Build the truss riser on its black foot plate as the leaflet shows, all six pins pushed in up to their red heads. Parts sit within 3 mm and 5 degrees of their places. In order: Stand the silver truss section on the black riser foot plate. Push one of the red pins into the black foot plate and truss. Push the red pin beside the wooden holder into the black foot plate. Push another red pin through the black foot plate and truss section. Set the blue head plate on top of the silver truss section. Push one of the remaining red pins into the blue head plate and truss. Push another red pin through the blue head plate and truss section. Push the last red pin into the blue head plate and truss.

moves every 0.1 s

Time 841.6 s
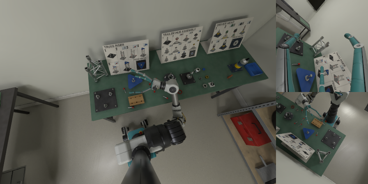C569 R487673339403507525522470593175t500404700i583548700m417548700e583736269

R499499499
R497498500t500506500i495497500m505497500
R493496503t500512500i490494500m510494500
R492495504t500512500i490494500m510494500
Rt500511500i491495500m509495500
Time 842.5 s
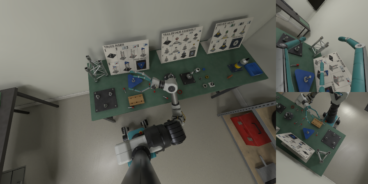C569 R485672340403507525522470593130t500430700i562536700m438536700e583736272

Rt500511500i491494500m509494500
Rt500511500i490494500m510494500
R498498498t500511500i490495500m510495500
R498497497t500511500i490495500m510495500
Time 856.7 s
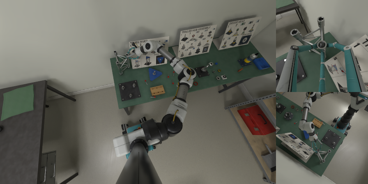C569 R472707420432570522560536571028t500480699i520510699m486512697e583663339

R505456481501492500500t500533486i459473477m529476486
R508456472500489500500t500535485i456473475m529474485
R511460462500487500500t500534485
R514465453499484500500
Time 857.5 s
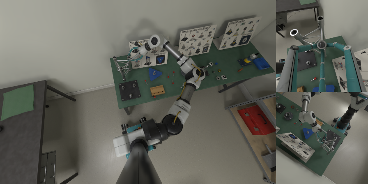C569 R479687394430572502537534586027t500480698i520510699m486511697e594656334

R518486436499481502500m528474485e526500481
R516490442499482502500
R513496451499485503500
R511501461498488503500
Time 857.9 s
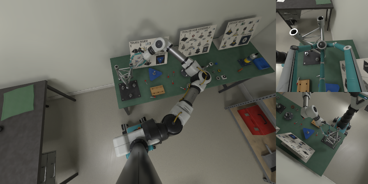C569 R484684374431571489520534592027t500480698i519510699m486510697e601656328

R508506472498491502500t501534486i457472475m528475486
R505508480498494502500
R502509488
R501507493t501534486m527475487
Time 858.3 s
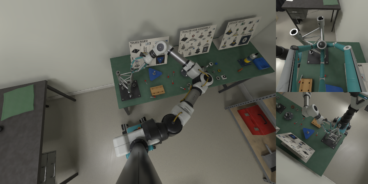C569 R486687367431570483512535593027t500480698i519510699m486510697e604658325

R500504497
Rt501534485i456472474m526475487
hold
Rt501534485
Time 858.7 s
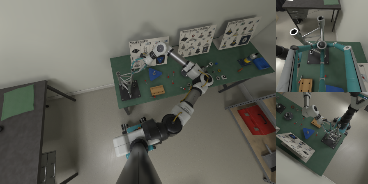C569 R486688366431570482512535593027t500480698i519510699m485510697e604658325

Rt501534485m525475487
Rt501534485
Rt501534486m525475488
Rt501534486
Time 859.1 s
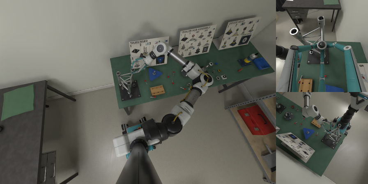C569 R486688366431570482512535593027t500480698i519510699m485510697e604658325

Rt501534485i457471474m525476488
Rt501534485
Rt501534486
Rt501534486m524476489
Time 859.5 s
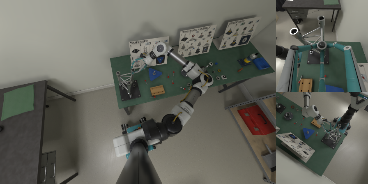C569 R486688366431570482512535593027t500480698i518510699m485510697e604658325

Rt501534486
Rt501535486
Rt502534486m523476489
Rt502534486
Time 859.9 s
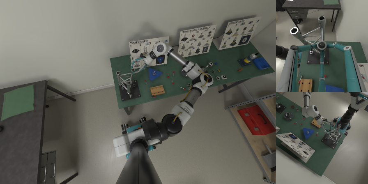C569 R486688366431570482512535593027t500480698i518511699m484509698e604658325

Rt502535485i457470473
Rt502535485i458469473
Rt502535485m524478489
Rt502535485
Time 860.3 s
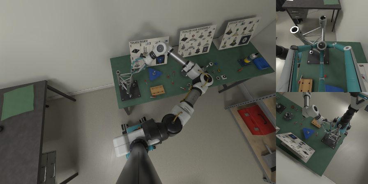C569 R486688366431570482512535593027t500480698i517511698m484509698e604658325

Rt502535485
R499498498499500501500t502535486m523479490
R499500498499500500500t502535486i459468474
R499502498498501498500t502535486
R499503498498501495500t502535485
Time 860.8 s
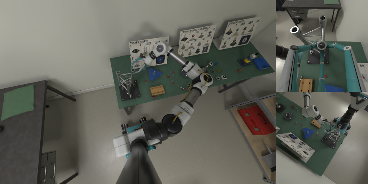C569 R486689366432571482512535593027t500480698i517511698m484509698e604658325

R499503498498502495500t502535485
R498502498498501495500t502535485i460467473
R499501498t502535485m522480490
Rt502535486i460467474m522480491
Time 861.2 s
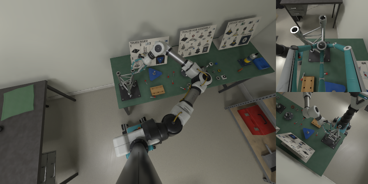C569 R486691366436575482516536592027t500480698i517510698m484509698e602657327

Rt502535486i461467475
Rt502535485i461467474
Rt502535485
Rt502535485m522481491
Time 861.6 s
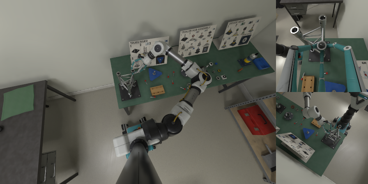C569 R487691366436575482516536592027t500480698i517510698m484509698e602657327

Rt502535485
Rt502535485m521481491
Rt502535485
Rt502535485i462466474
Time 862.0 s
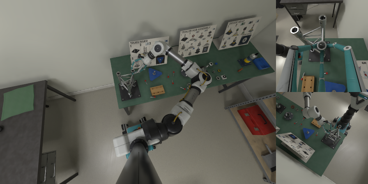C569 R487691366436575482516536592027t500480698i517510698m483509698e602657327

Rt502535485
Rt502535485m521482492
R499498498t502535485m520482492
R499499498499500500500t502535485
R499501499t502535485
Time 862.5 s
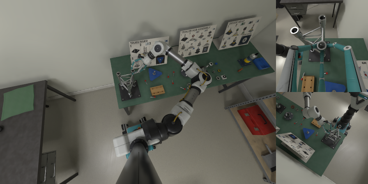C569 R486691366437575482516536592027t500480698i518510698m484509698e602657327

R499503499499499499500t502535485
R499504499t502535485i462466474
R499505498t502535485
R499505498t502535485i462465474m519483492
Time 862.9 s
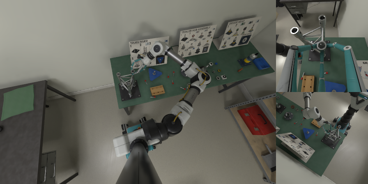C569 R486693366438576481516536592027t500480698i518510698m484509698e601658328

R500505498t502535485m519483493
R500505498t502535485
R500506498t502535485
R500506498t502535485m518483493
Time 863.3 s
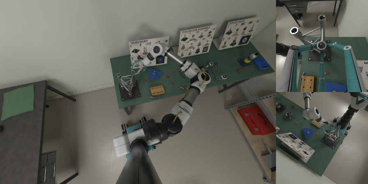C569 R486696366438576481516536592027t500480698i518510698m484509698e601659328

R500506499t502535485
R499505499t502535485
R499505499t502535485
R499505498t502535485
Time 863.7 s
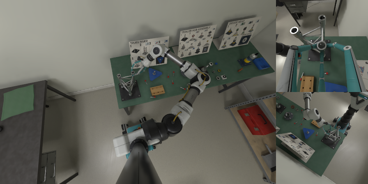C569 R486698366438576481516536592027t500480698i518510698m484509698e601660327

R500505498t502535485
R500505498t502535485
R500505498t502535485
R499505498t502535485
